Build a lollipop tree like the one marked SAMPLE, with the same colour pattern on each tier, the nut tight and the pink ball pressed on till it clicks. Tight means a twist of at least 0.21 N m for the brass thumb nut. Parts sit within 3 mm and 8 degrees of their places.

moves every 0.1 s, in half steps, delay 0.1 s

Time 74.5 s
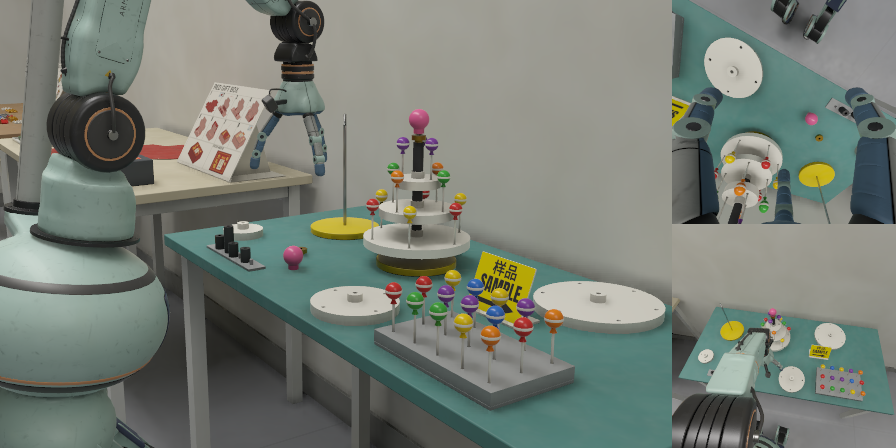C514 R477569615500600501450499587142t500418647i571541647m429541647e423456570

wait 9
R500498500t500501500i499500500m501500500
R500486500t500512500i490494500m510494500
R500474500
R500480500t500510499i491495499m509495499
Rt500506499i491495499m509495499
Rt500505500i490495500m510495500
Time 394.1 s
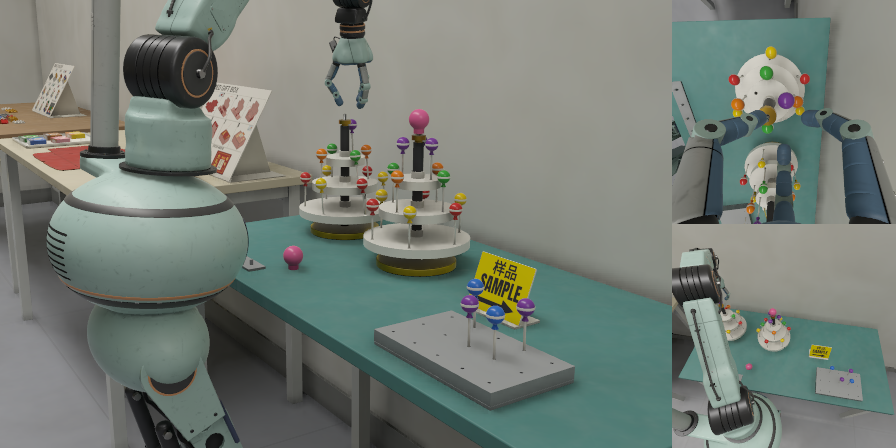C514 R502550728501599514600499501047t500469646i527515646m473516646e461460648

R507500377491496502500
R506510374491494502500
R507518377489494501500
R507520377489494501500
R509522378489492503500
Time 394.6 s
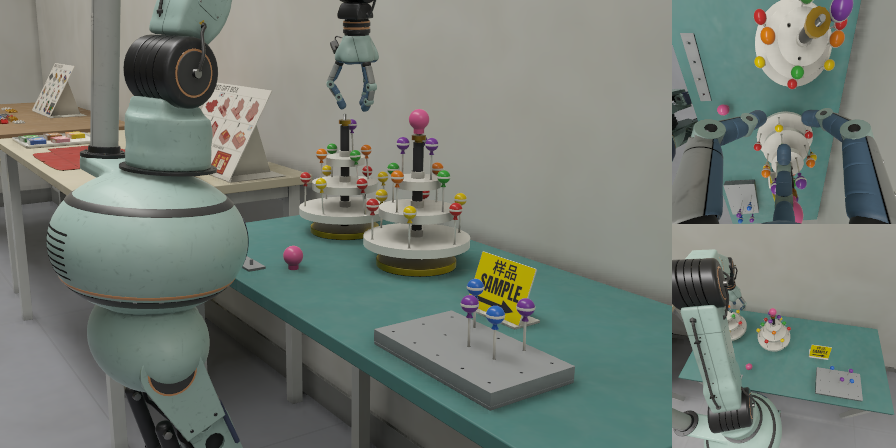C514 R504550695500600508600499505047t500469646i527516646m473516646e458447630

R509526378489494503500
R511528378489494501500
R513530379489494501500
R515532377489494501500
R518532380489492501500
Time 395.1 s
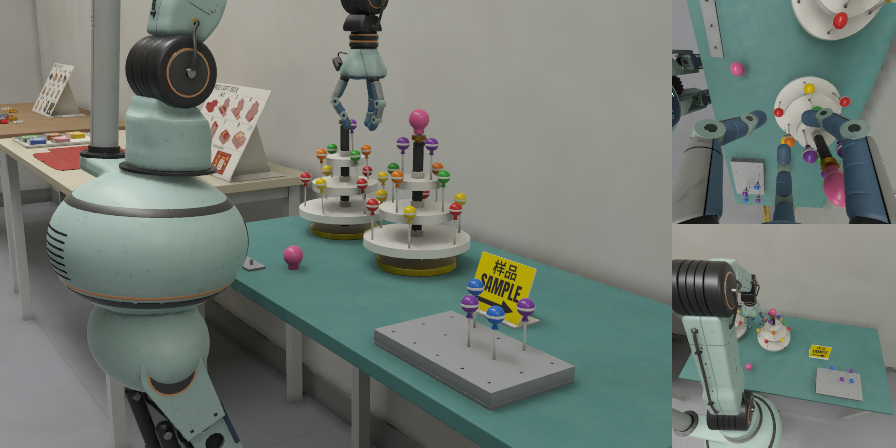C514 R507557661499600500599501511047t500469646i527516646m473516646e456442617

R522532381489492503500
R526534383489494503500
R532534382489494501500
R538534384489494501500
R541532387489494501500
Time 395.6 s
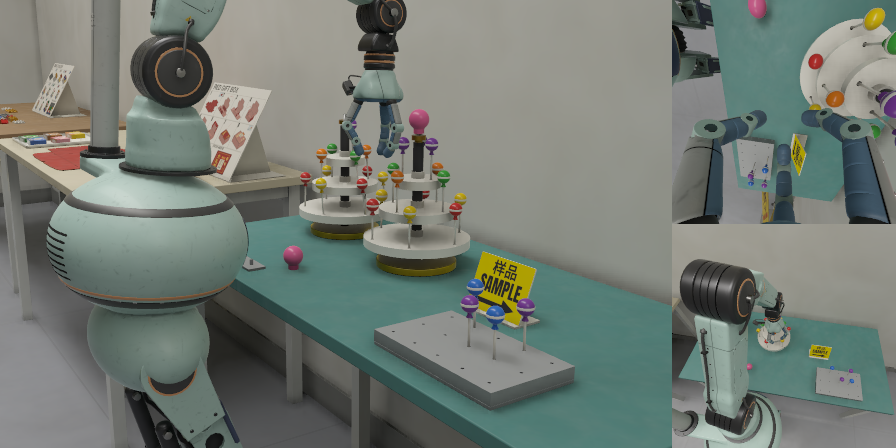C514 R514566628497600492598504518047t500469646i527516646m473516646e461442610

R546532386489494501500
R549532389489494501500
R554534389489492501500
R557534390489492501500
R559534392489494501500
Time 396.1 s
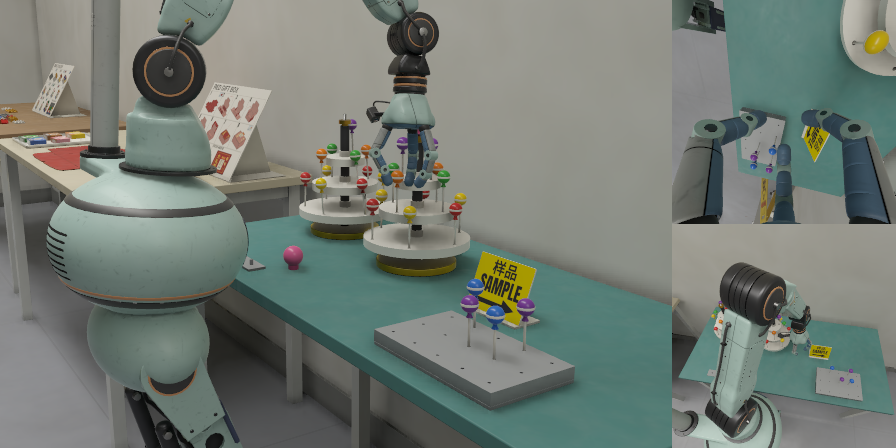C514 R527575597496599483597508523047t500469646i527516646m473516646e474447602

R559534392489494501500
R561532393489494501500
R561534393489494501500
R563534393489494501500
R564534394491494502500
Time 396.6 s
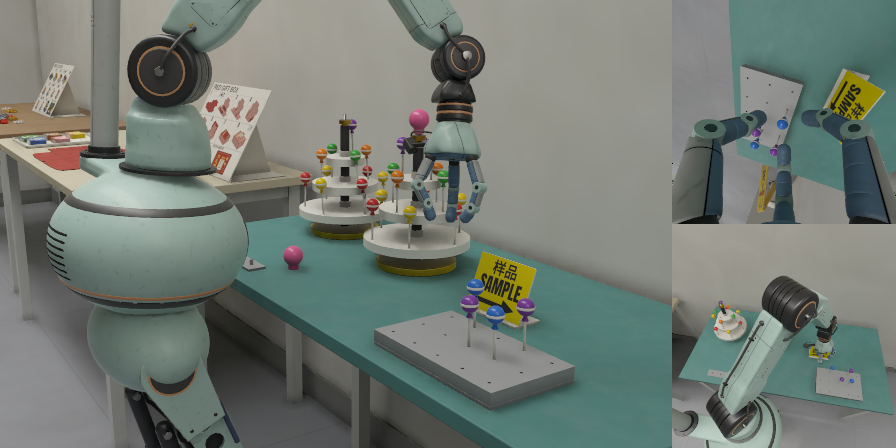C514 R543584568495597475595512527047t500469646i527516646m473516646e490458591

R561532397491494502500
R560532401492494500500
R556530408
R550526421496498499500
R539522437
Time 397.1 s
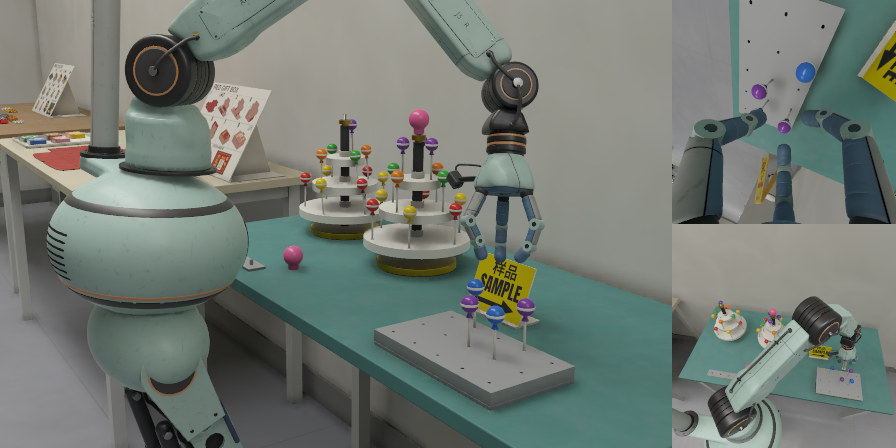C514 R560592541494595469594516531047t500469646i527516646m473516646e502475578

R531516453
R516508473
R507504492
hold
hold
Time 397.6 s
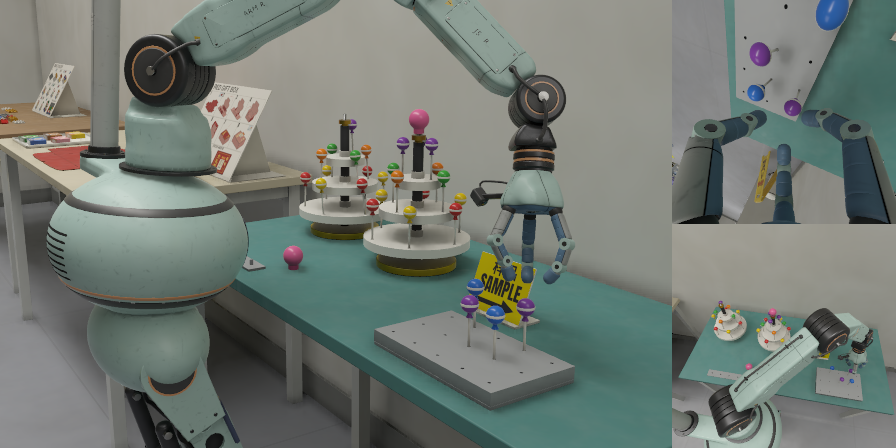C514 R566595530494595468594516531047t500469646i527516646m473516646e506483572

R499526502t500504500i497498500m504498500
R499548502
R499550502498500501500t500504500m504498500
R499538502t500504500i497498500m504498500
R499524502t500504500m504498500
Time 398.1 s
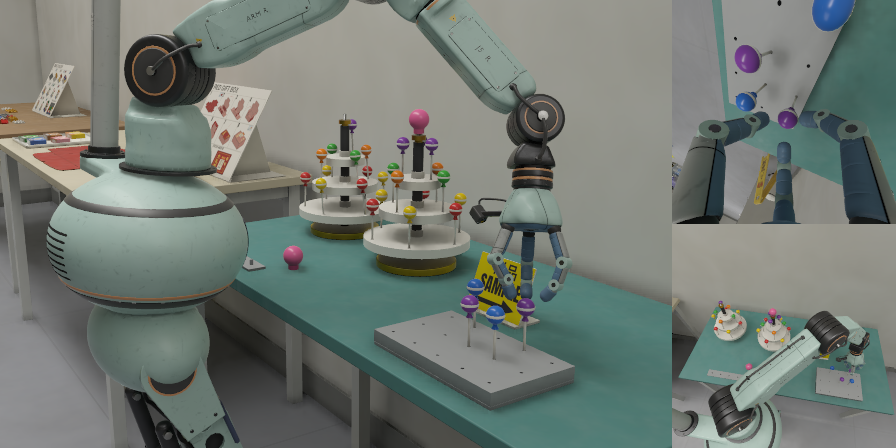C514 R566603530494594468594516531039t500473646i525514646m476514646e508488572

R498514499t500504500i497499500m504498500
Rt500504500i497499500m504497500
Rt500504500i497499500m504497500
Rt500504500i497498500m504497500
Rt500504500m504498500
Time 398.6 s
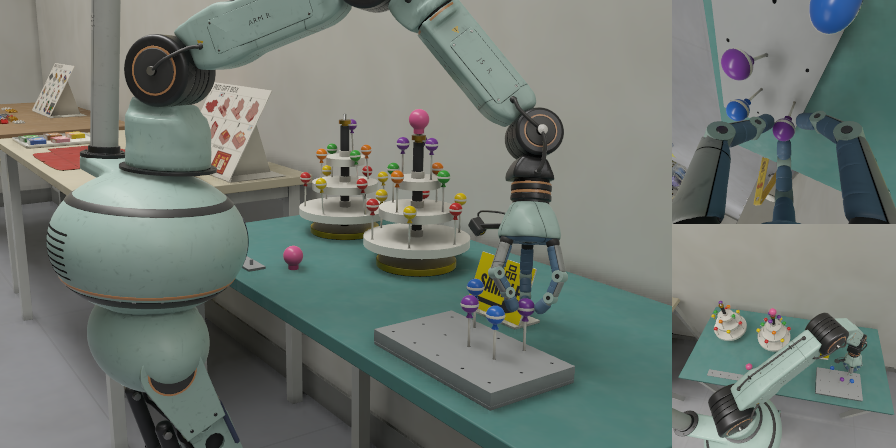C514 R566607530494594467594517531028t500479646i521512646m482510646e509490571

Rt500504500i497498500m504498500
Rt500499500i501500500m501500499
Rt500502498i496498498m505497497
Rt500506497i492495496m509495495
Rt500509496i489494495m511493494
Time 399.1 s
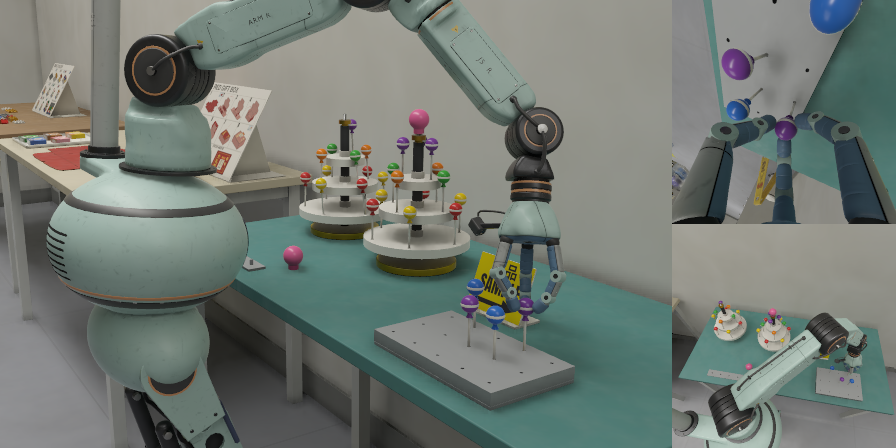C514 R566607530494594467594517531023t500482646i519511646m485509646e509490571

Rt500508497i490495496m510494495
Rt500506498i492496497m508495496
Rt500504498i494497497m506496497
hold
hold
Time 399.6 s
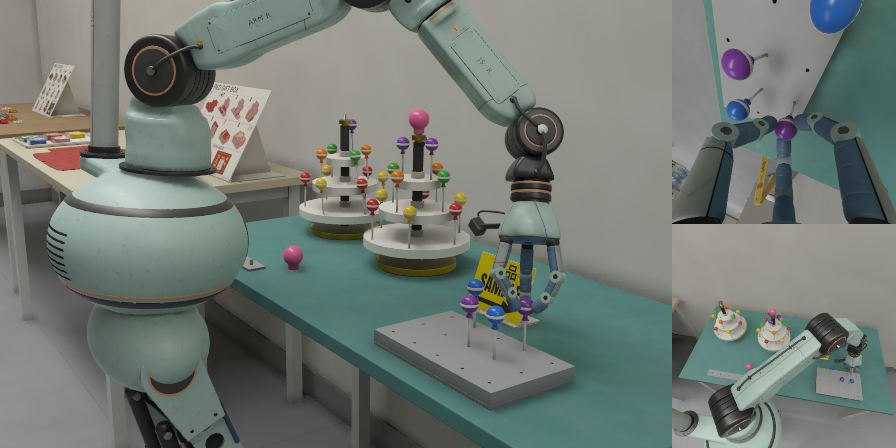C514 R566607530494594467594517531021t500482646i518511646m485508646e509490571

R500482500m507497497
R499462502
R498442506502498501500
R494430515502496501500
R482422541500492500500
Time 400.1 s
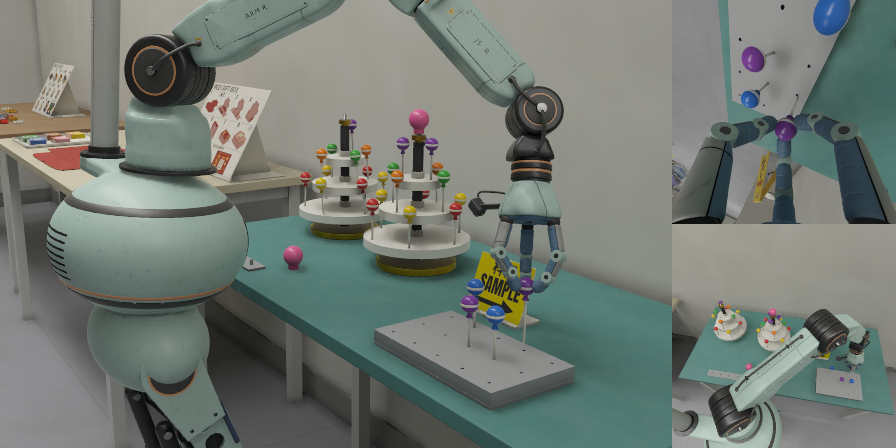C514 R566597531495595468593516532021t500482646i518511645m485508646e507485572

R468422566500488500500
R459428584500482500500
R453438597499478502500t500506498i492495497m508495496
R451448602501474502500t500507498i491495497m509495496
R450454608501472502500t500507497i491495496
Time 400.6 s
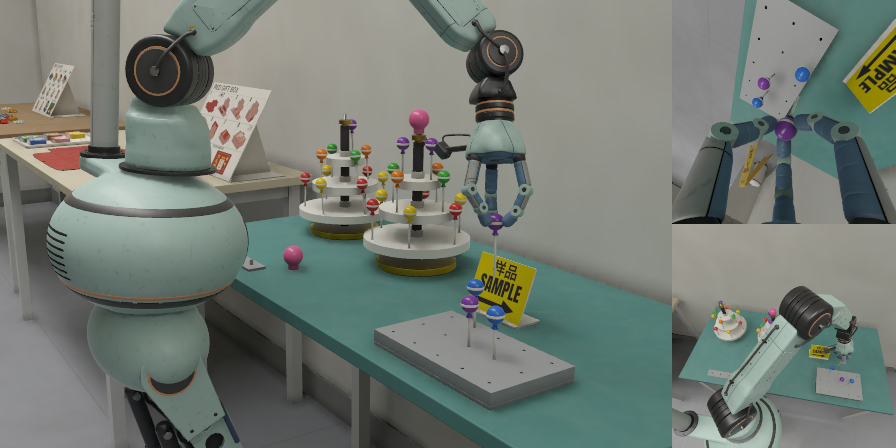C514 R556578552501594467587516547021t500482646i518510645m485508646e494463584

R447460610501472502500
R445466611501470502500t500507497m510495495
R445472609501470502500
R446476611501470502500
R445480615501470502500
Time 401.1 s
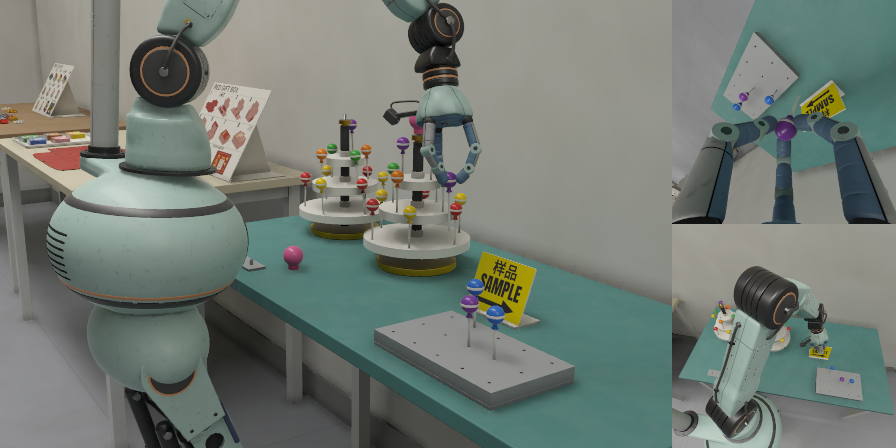C514 R541568582509594468570516569021t500483646i518510645m485508646e477448598

R446482613501470502500
R448486608502472501500
R452490600502474501500
R457492590501476502500
R467492571501482502500
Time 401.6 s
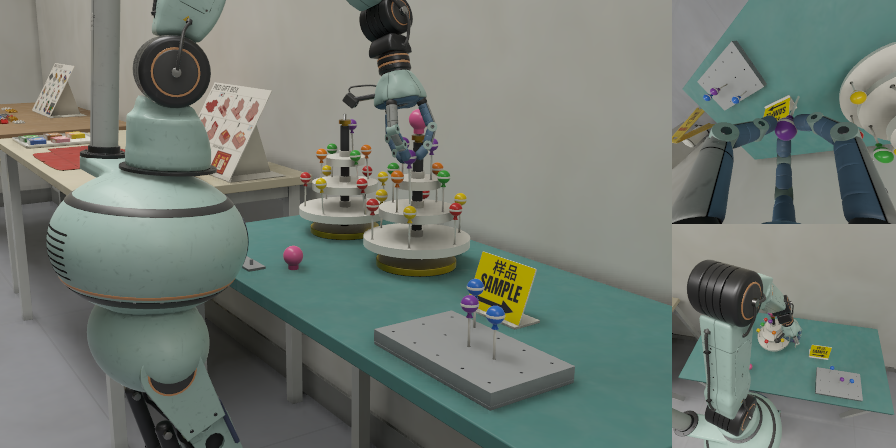C514 R526564611517594471549517585021t500483646i518510645m485508646e462441608

R482496541502490501500
R494500513502496501500t500506497i493495497m508495496
Rt500505498i494496498m507496497
Rm506497497
R498500506
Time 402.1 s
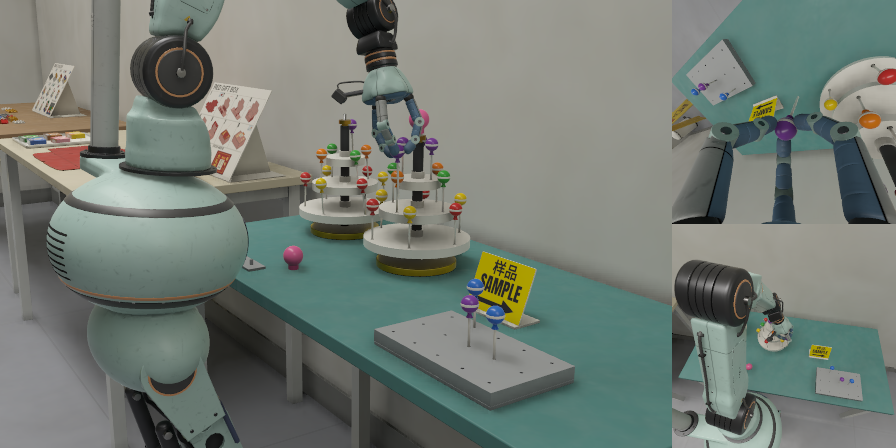C514 R523563618519595473543516589021t500482646i518510646m485508646e458440610

R487498531500492500500t500505498
R474494561500482500500
R463490585500474500500
R456488600501470502500
R453488611501468502500t500506497i492496496m508495496
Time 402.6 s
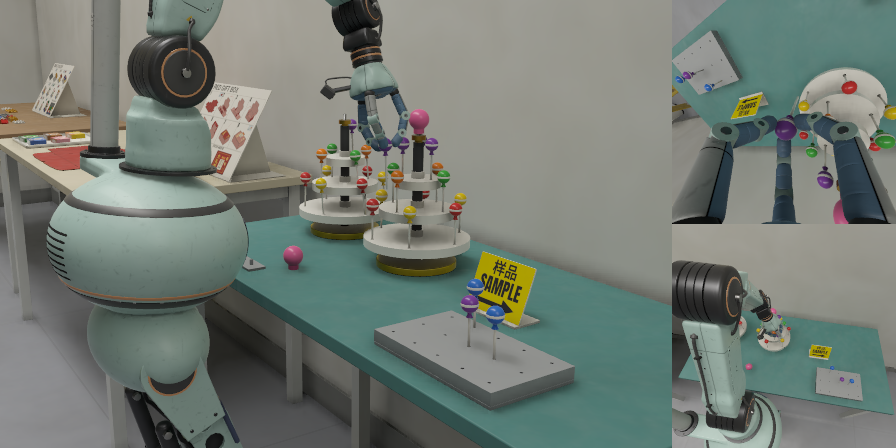C514 R516561633523594476529517594021t500482646i519510646m485508646e455440612

R452488615502468501500t500507497i491495496m509495496
R452488619502466501500i490495496
R456486622501464502500
R460486624501464502500t500507497
R462486622502466501500
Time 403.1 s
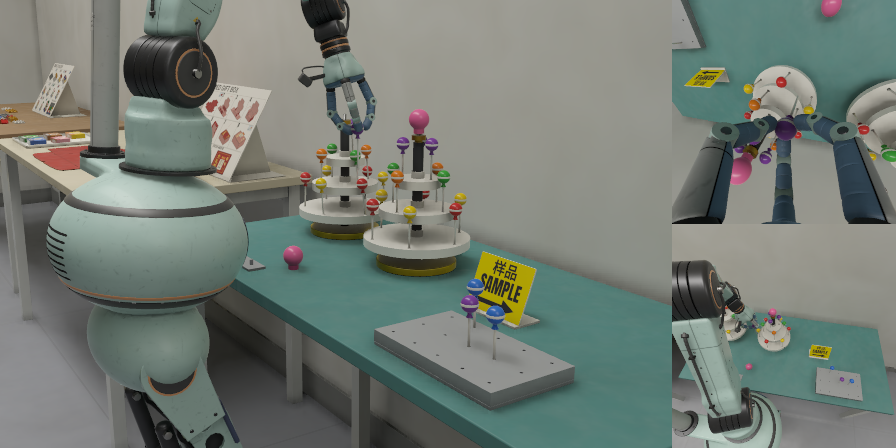C514 R503558665528595484498517599021t500483646i518510646m485508646e450440621

R466486623504466501500
R472488625504468501500
R482490624502472501500
R493494625502474501500
R507498612502482501500
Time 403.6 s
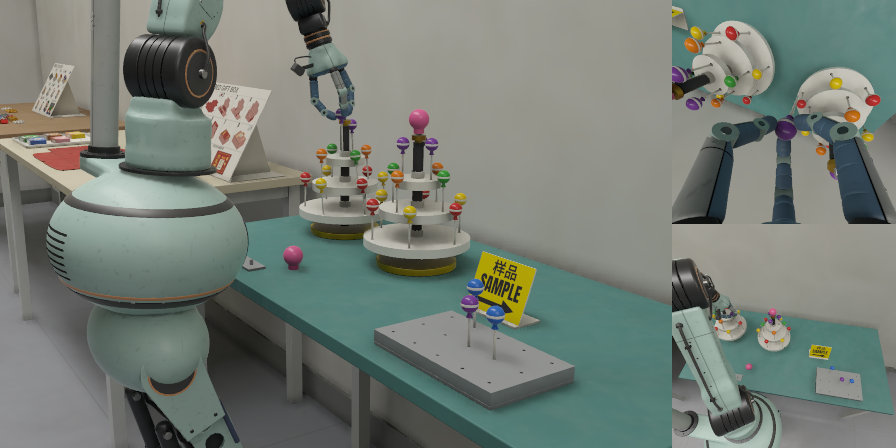C514 R495554699531595494469516594021t500483646i518510646m485508646e449446635

R520502594502488501500
R529506571502492501500
R531508551502494501500
R519506527t500506497i493495496m508496496
R506502508t500505498i494496497m507497497
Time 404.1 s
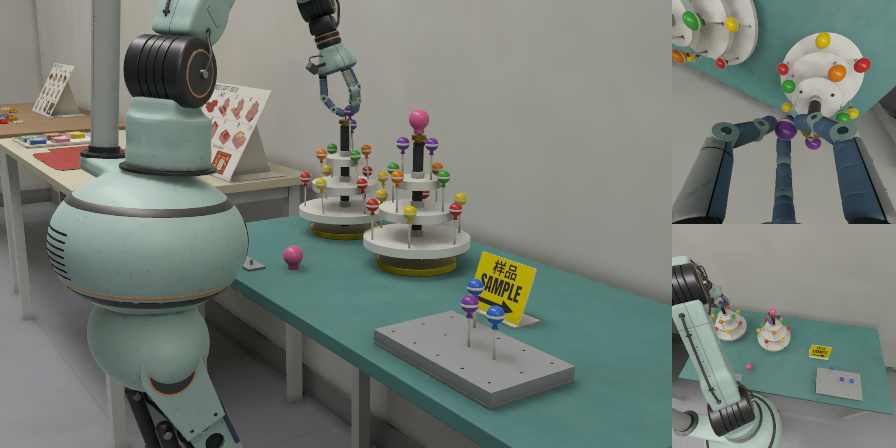C514 R501555720531595497461516591021t500483646i518510646m485508646e453457649

Rm506497497
hold
R500502500
R497510497
R493518494
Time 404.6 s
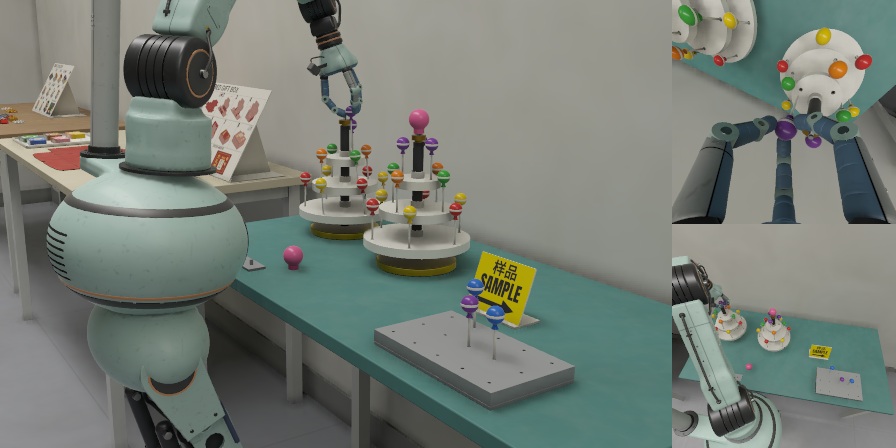C514 R501555721531595498460515591021t500482646i518510646m485508646e453458650

R495518494
R499512498
hold
R500502500
hold
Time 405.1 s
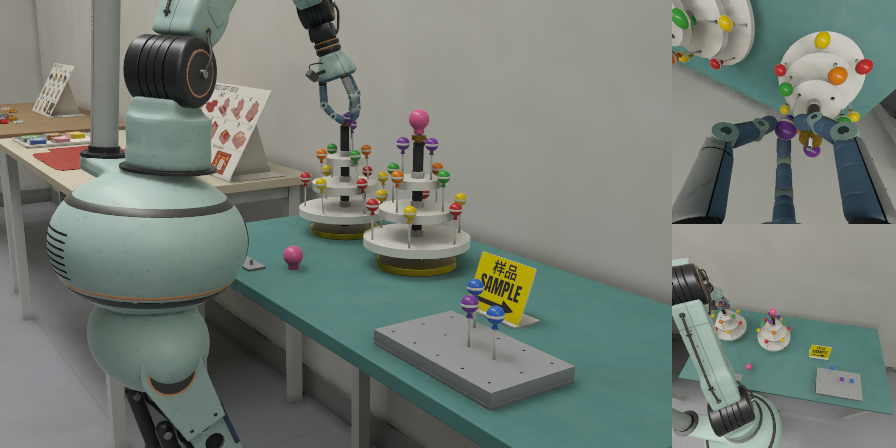C514 R500559720531595498460515591021t500482646i518510646m485508646e453458650

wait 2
R501504502
R503508505
R503508503
R503506503
R502504501
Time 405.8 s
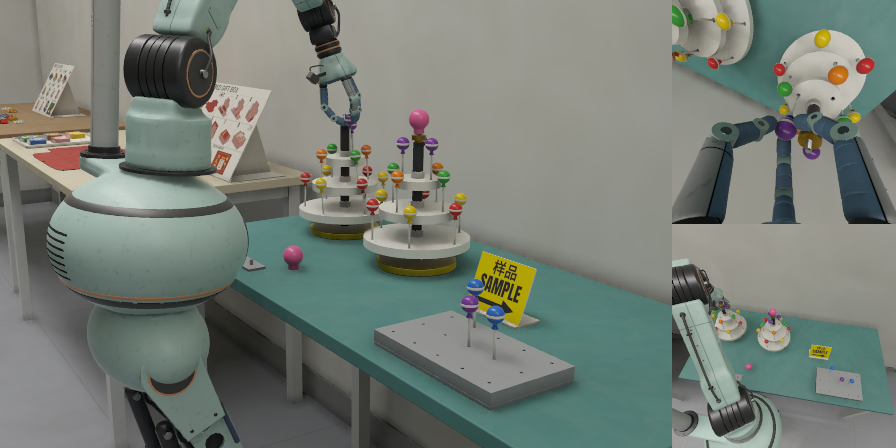C514 R501560720531595498460515591021t500482646i518510646m485508646e454459651

R502504501
R501506502
R501506502
R500508500
R499510498
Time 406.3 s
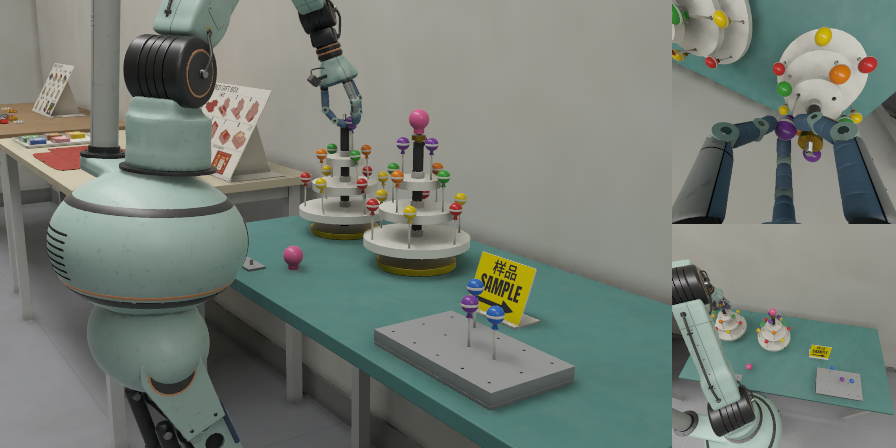C514 R501561721531595498460515591021t500482646i518510646m485508646e454460652

R498512499
R498510499
R500506500
R500502500
hold
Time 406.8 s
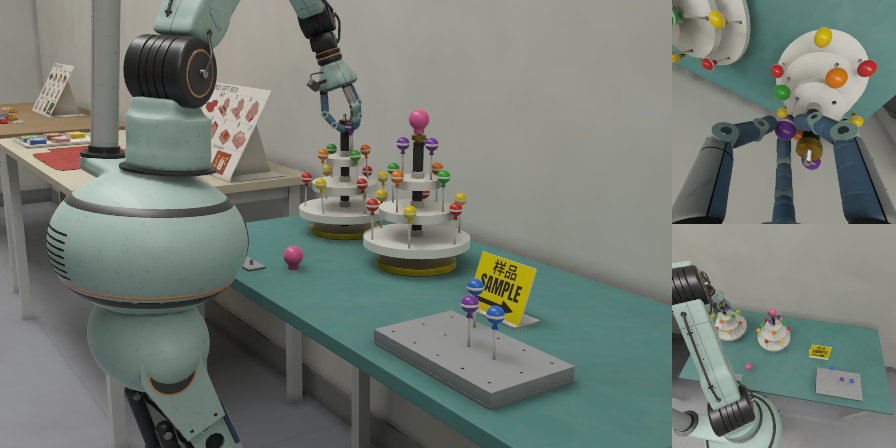C514 R501564721531595498460515591021t500482646i518510646m485508646e455461653

hold
hold
Rt500504499i495497498m504497498
Rt500501499i498499499m502499499
R500498500t500499500i501501500m499501500
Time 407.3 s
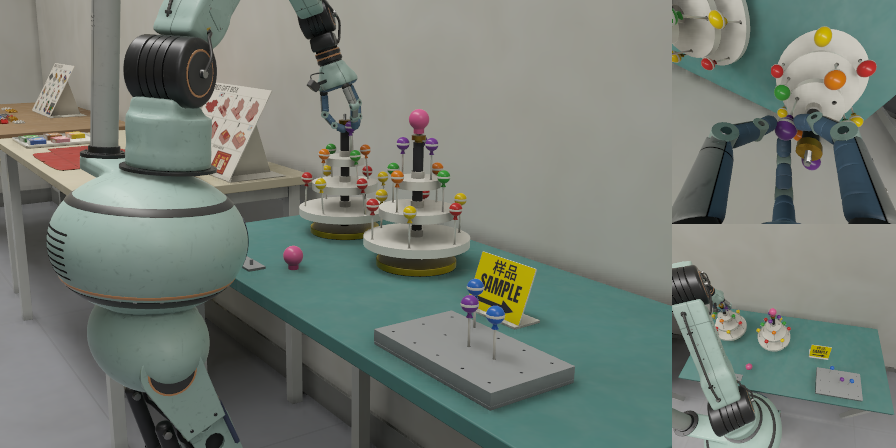C514 R501564721531595498460515591021t500482646i518510646m485508646e455461653

Rt500497500i503502500m497502500
Rt500496500i504502500m496502500
Rt500496500i503501500m496502500
Rt500497500i500500501m496502500
Rt500498500m497502500
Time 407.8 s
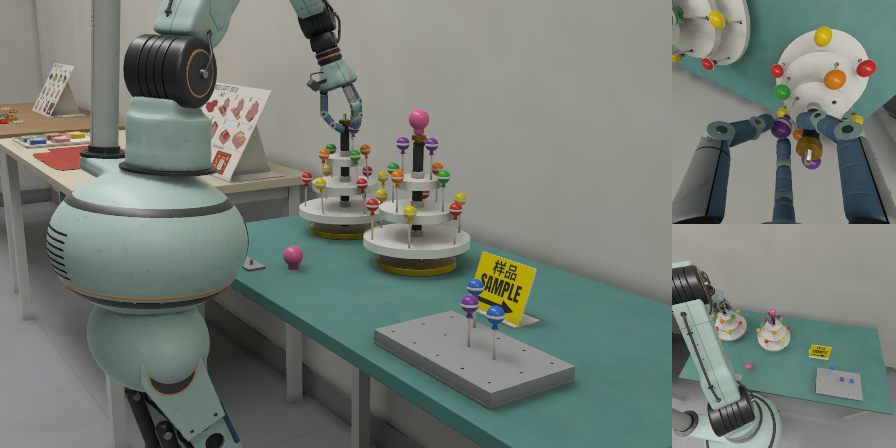C514 R501564721531595498460515591030t500478646i522512646m481510646e455461653

hold
Rt500499500
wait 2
R496478501t500493500i506503500m495503500
R494456498
R491438489500502500500
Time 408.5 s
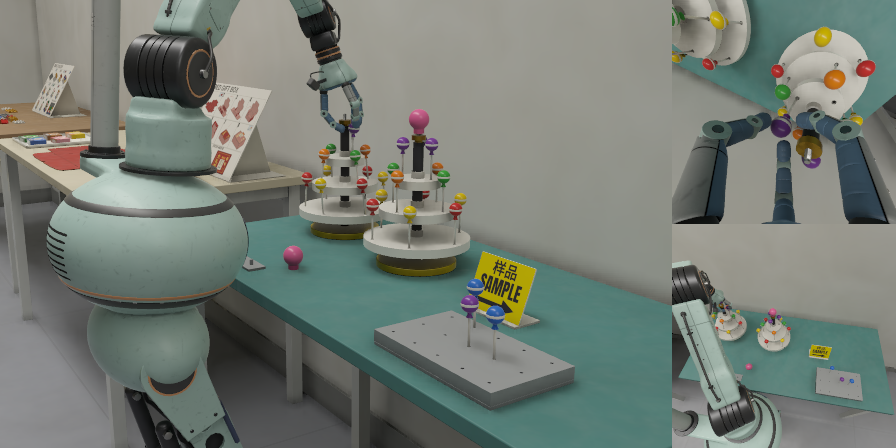C514 R501562721531595498460515591036t500474646i522513647m477513646e454460652

R491430472500504500500
R496446436500508500500
R501474398498514501500
R504494378498520501500
R507510375498524501500
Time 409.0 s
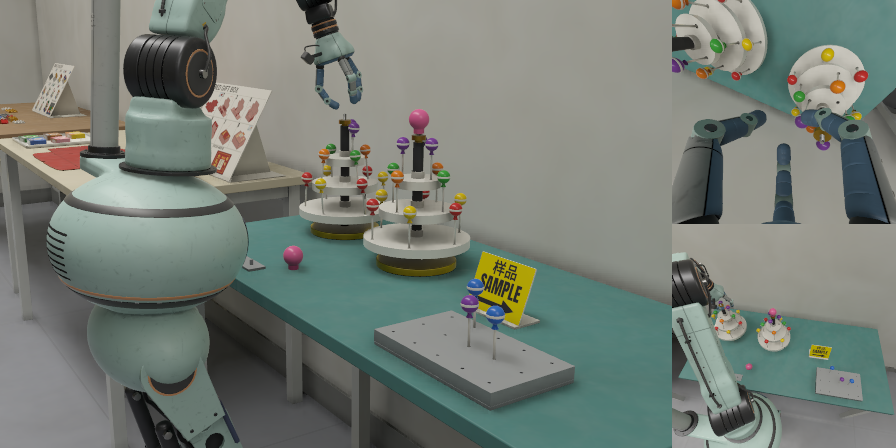C514 R499548707531595496466515593046t500469646i527515647m473515646e450449639

R509520376498528501500
R511526378498530501500
R513530377496530501500
R515534379496530501500
R517536380496530501500
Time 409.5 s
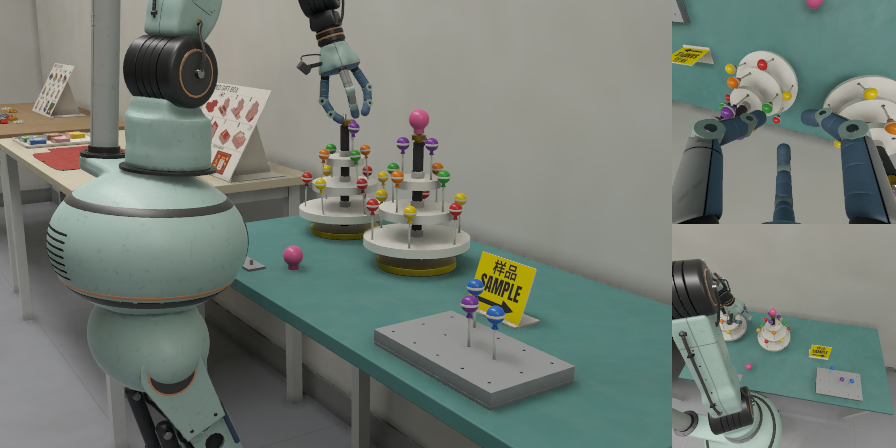C514 R502554672528595487491516598046t500469646i527515647m473515646e449441623

R517538380498530501500
R522540383498528501500
R526542385498528501500
R529542386498530501500
R534542385496530501500
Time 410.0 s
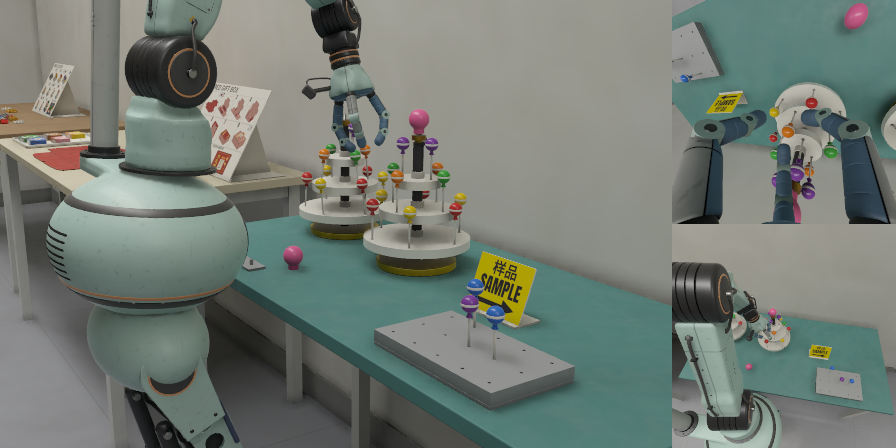C514 R508565639522595479518517597046t500469646i527515647m473515646e453440615

R540540387496530501500
R543538388498528501500
R545538388498528501500
R548538387496530501500
R552536388496530499500
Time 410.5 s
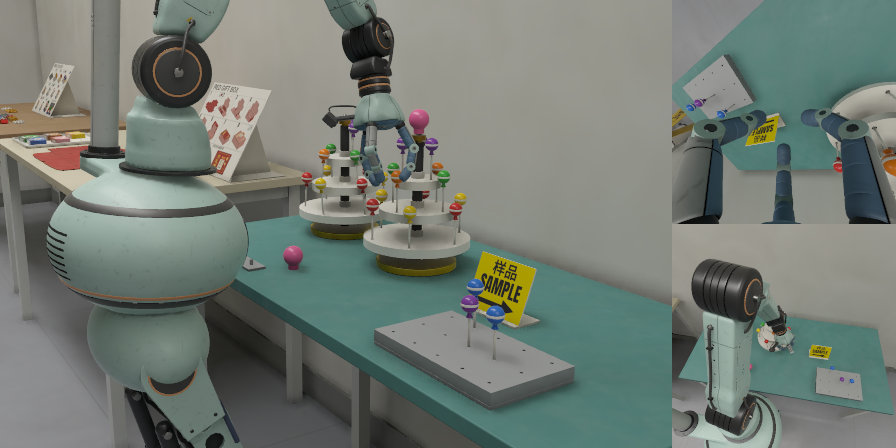C514 R518576608512595473544520588046t500469646i527515647m473515646e466444610

R550534386498530499500
R548532385498528501500
R548532385496528501500
R546532386496530499500
R544530384498528499500
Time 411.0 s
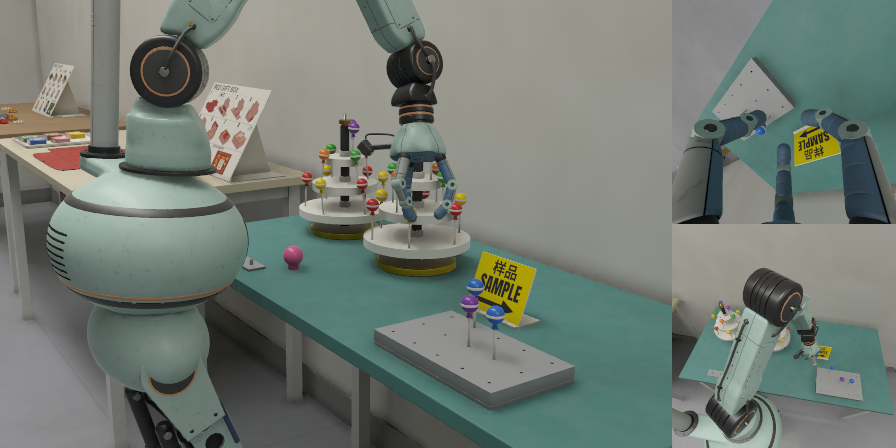C514 R532585577502595469566522572046t500469646i527515647m473515646e483453598

R541528383498524501500
R540528385498520499500
R534524397498514499500
R528520410498508499500
R523516428498504499500
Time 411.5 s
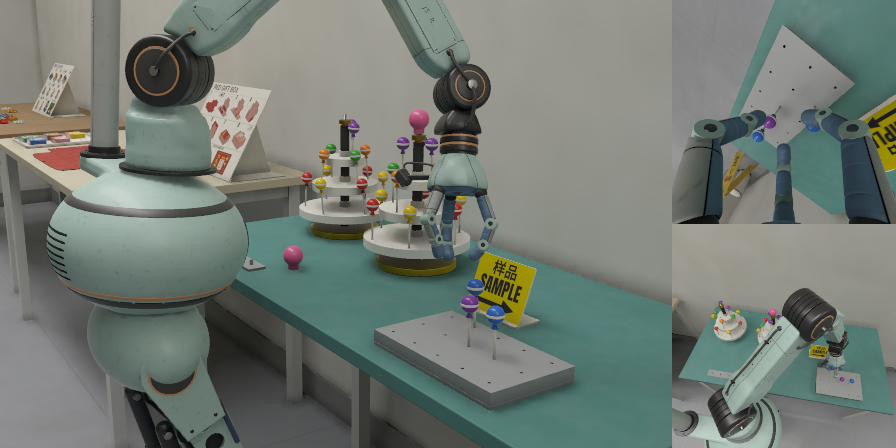C514 R542593546495595469580523555046t500469646i527515647m473515646e495465581

R518512445498502499500
R511506470
hold
hold
hold
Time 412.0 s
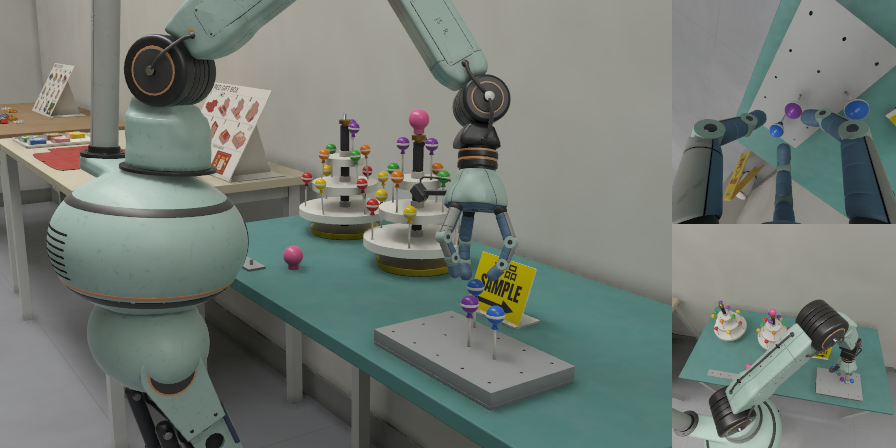C514 R546595534494595468581523553046t500469646i527515647m473515646e498470574

hold
hold
hold
R500526500t500504500i495498500m504498500
R501550498
R501550498t500504500i495498500m504498500
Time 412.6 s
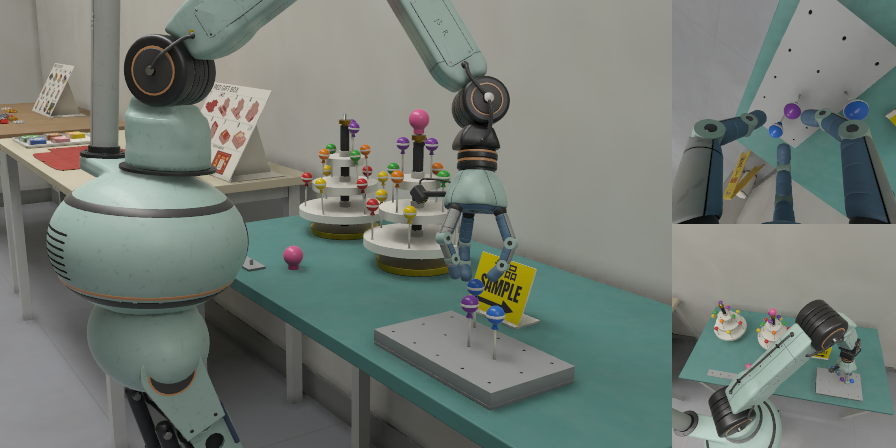C514 R546597534494595468581523553045t500470646i526515647m474515646e499472574

R500538500t500504500i495497500m504498500
R498524501t500504500i495497500m504498500
R500514500t500504500i495497500m504498500
Rt500504500i495497499m504498500
Rt500504500i495497499m504498500
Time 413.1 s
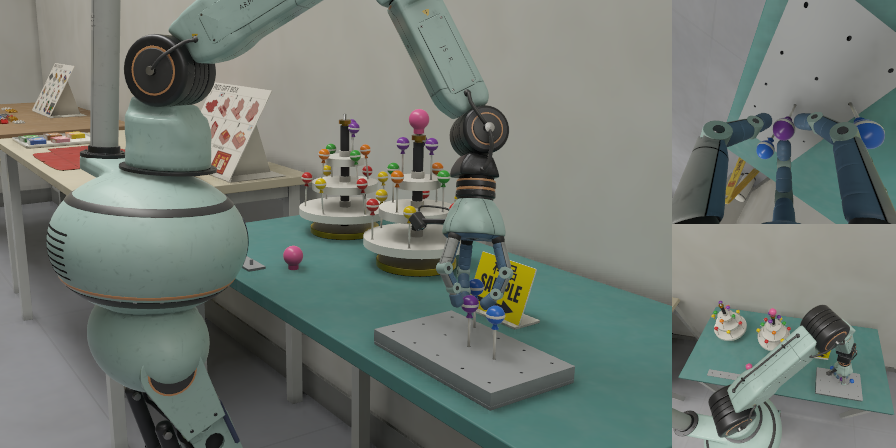C514 R546607534494595468581523553029t500476646i518511647m480511646e503478572

Rt500504500i496497500m504498500
Rt500499500i500499500m501500500
Rt500503499i496498498m505497498
Rt500506497i492496495m508495495
Rt500509496i489494494m511494494
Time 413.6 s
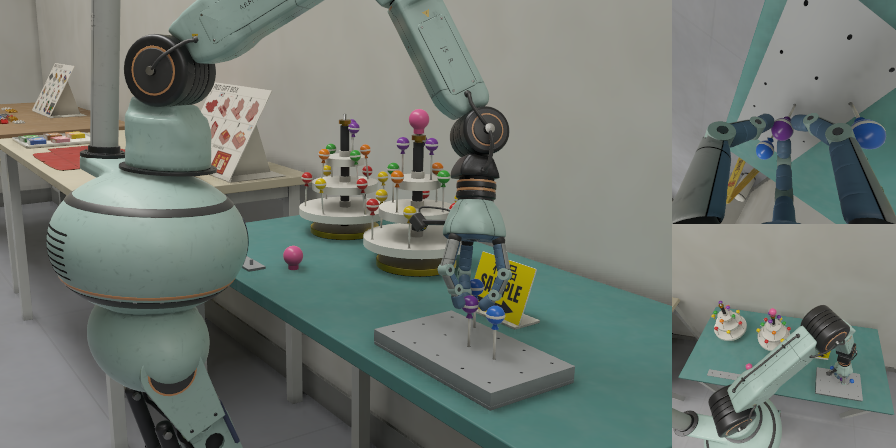C514 R546607534494595468581523553023t500479647i515508647m483510647e503478572

Rm510494495
R500496500
R500482500
R499466502
R498448506
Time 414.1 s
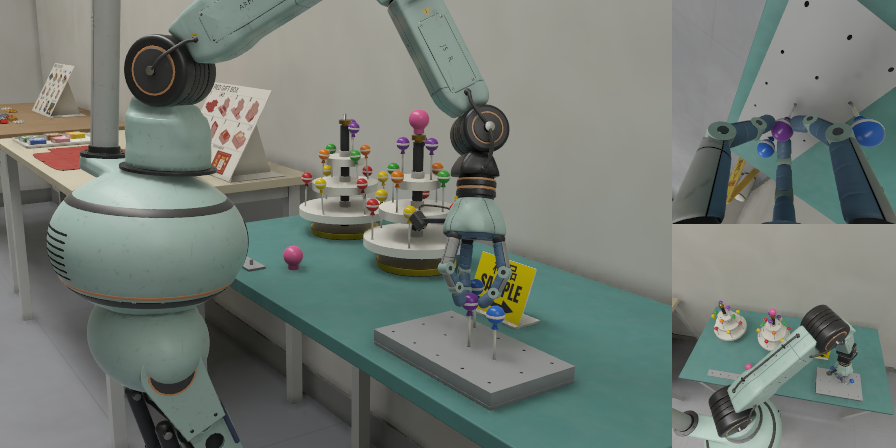C514 R546605534494595468581523554021t500480646i514508646m484510646e502477572

R495434515500498500500
R486430542500494500500
R477436570502492501500
R471446592504488501500
R468456603504484501500
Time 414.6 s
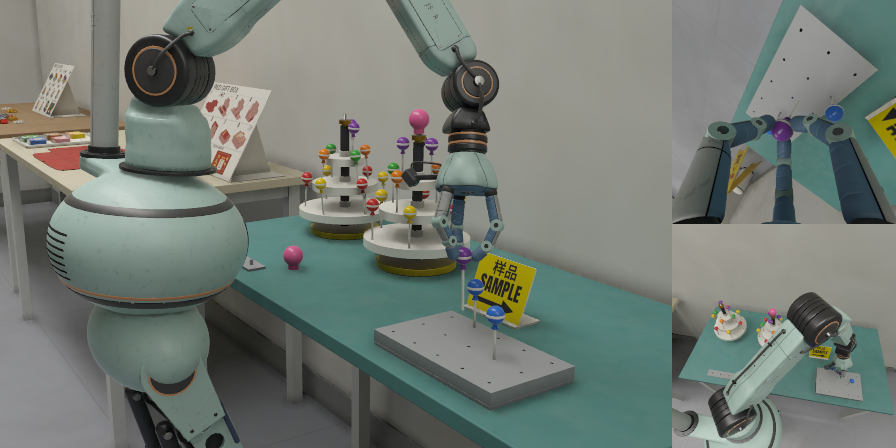C514 R543589543496595468579522557021t500480646i514508646m484509646e493463580

R466464609503480503500
R465468613503476503500
R462472614506476502500
R462474614506476502500
R465474613504474501500
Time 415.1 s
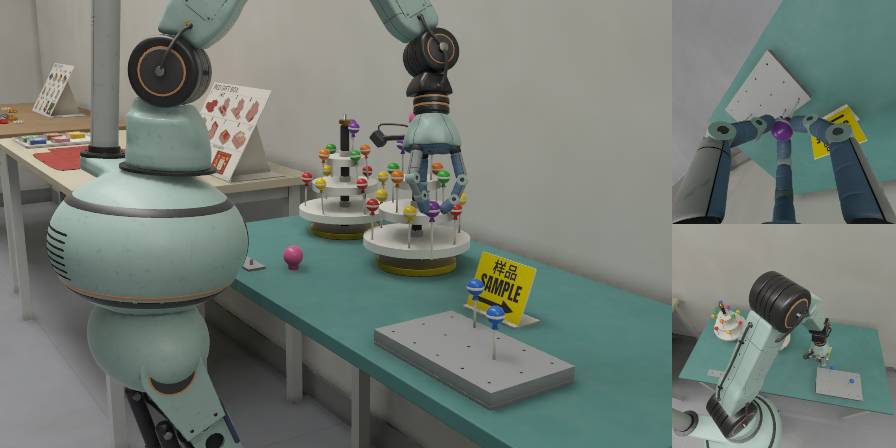C514 R533578573502596471566521572021t500480646i514508646m484509646e480450595

R465472613503474503500
R466474609503476503500
R469476599504478501500
R473478586504480501500
R480482569504484501500
